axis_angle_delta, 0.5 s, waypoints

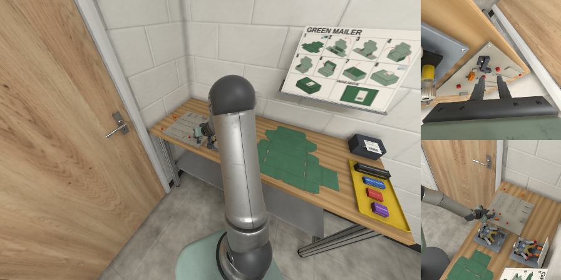R 635 -34 57, 67 24 -71, -9 97 24, 27. Base. Head -21 44. Camera 9 121 627, 67 -26 -69, -36 -93 0

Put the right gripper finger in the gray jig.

position: 2.4 0.0 -0.1; rotation: -0.45 0.43 0.78 33.4
base: 0.0 0.0 0.0
head: 0.1 -0.1
